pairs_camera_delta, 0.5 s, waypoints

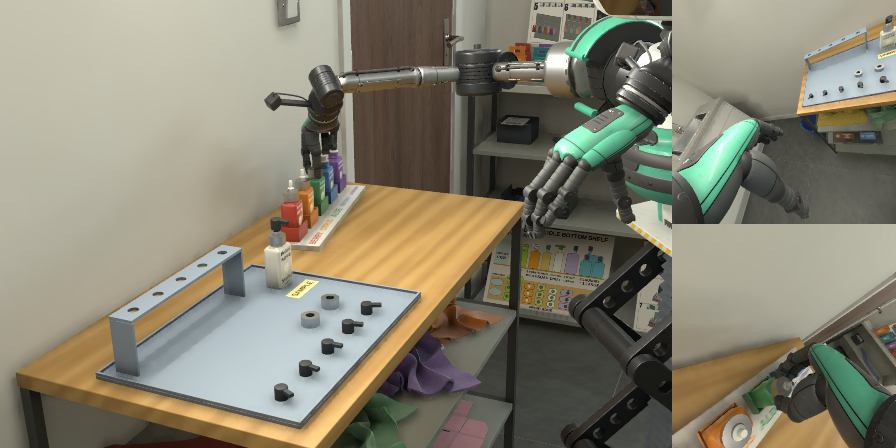R -46 -112 1858, 3 94 35, -18 -34 92, 19, tips 10 29 124, 24 62 125, 5 64 126, -10 43 56, -22 42 51. L 283 -7 1043, 3 94 34, 99 -9 14, 96, tips 15 12 123, 21 -106 124, 4 -106 125, -13 -107 122, -28 -104 102. Base. Camera 636, -3 -94 -34

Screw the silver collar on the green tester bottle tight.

R: position x=+0 y=+0 z=-1 rotation rx=+0.2 ry=+6.0 rz=+2.2 grip=-16 thumb thumb_x=+15 thumb_y=+32 thumb_z=-13 index index_x=-3 index_y=-16 index_z=-6 middle middle_x=+0 middle_y=-18 middle_z=-8 ring ring_x=+0 ring_y=-1 ring_z=+0 little little_x=+0 little_y=+0 little_z=+0 | L: position x=+0 y=+0 z=+0 rotation rx=+0.1 ry=+0.0 rz=+0.0 | base forward=+0 left=+0 turn_left=+0.0
